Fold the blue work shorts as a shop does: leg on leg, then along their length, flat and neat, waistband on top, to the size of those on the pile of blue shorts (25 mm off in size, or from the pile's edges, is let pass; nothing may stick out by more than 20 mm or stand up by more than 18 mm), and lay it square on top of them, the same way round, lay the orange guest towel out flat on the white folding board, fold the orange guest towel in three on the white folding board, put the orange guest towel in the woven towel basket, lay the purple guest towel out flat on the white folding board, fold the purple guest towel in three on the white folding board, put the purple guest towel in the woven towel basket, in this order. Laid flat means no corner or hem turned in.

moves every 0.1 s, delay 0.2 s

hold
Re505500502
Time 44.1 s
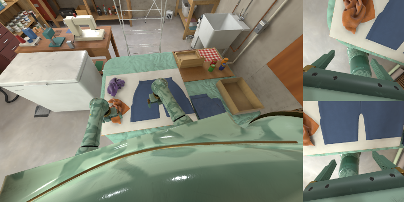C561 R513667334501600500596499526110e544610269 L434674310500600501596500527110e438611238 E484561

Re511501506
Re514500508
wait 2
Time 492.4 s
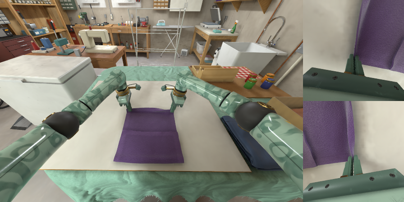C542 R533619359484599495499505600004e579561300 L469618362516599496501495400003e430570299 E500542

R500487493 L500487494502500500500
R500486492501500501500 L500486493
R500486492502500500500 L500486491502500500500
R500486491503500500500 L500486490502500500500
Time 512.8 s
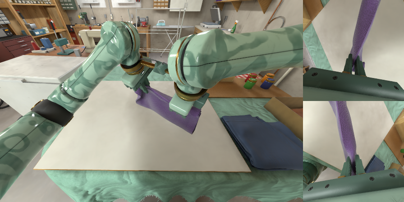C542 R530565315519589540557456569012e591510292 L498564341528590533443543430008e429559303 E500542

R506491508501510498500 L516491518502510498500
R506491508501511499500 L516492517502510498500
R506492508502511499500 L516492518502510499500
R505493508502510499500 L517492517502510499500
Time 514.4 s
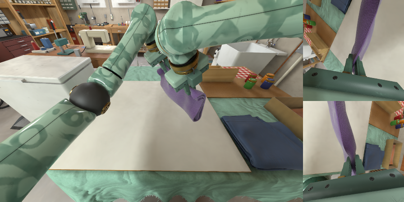C542 R537556327542586530580450533012e583499290 L521556365546587519420550467008e461545303 E500542

hold
hold
L500499499 B501496498
B502489496
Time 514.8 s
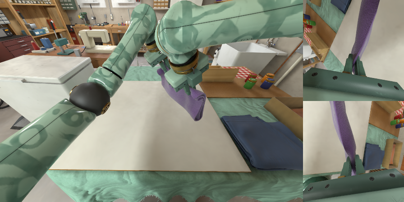C542 R537556327542586529580450533012e582499290 L521556365546587520420550467008e461545302 E500542

B503482494
R503500500500500500500 B504476491
R501500499 B505470489
B506464487
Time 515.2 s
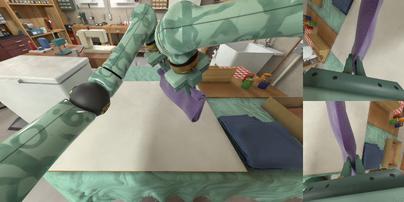C542 R537556327542586529580450533012e583499290 L521556365546587520420550467008e461545303 E500542

B507458485
B508452483
B509448481
B509443480
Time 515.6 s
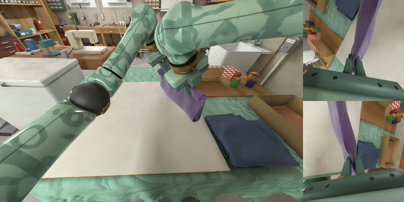C542 R537556327542586529580450533012e586499290 L521556365546586520420550467008e465545303 E500542

B509440478
B510437477
B511435476
B511432476
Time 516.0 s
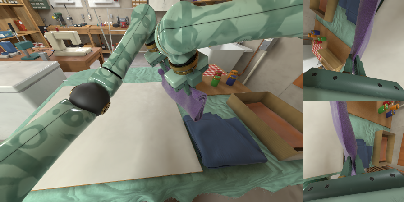C542 R537557327542586529580450533012e582499289 L521556365546587519420550467008e461545302 E500542

B511430475
B511430475
B511430475
B511431475
